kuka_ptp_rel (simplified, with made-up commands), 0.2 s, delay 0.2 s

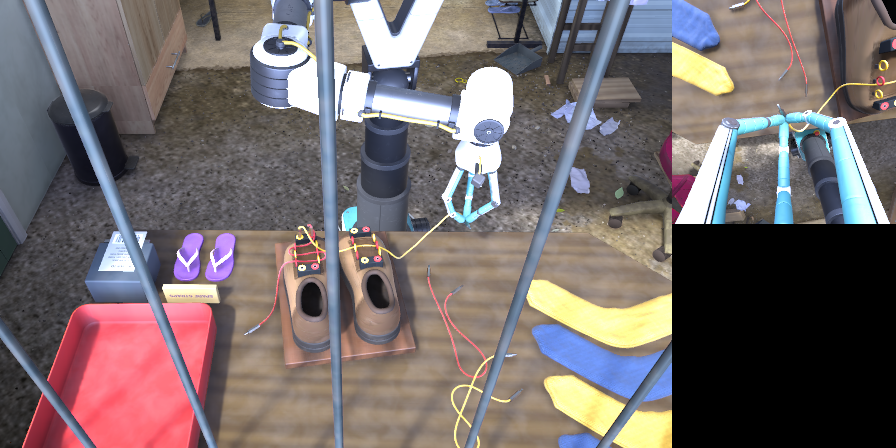R joints 92 17 -96 89 -90 84 30, 488 62 963, 1 1 -100, -75 -66 -1, 1, tips 0 -5 199, 8 5 199, -5 3 199. Torso joints 398. Base. Camera 1298 -305 1835, -69 8 -72, 14 99 -2

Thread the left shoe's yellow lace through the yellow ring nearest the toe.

PTP_REL {A1 3.45, A2 3.22, A3 1.38, A4 2.12, A5 3.19, A6 2.36, A7 -3.59}
GRIP(0.0)
SET_torso({t1 0.9})
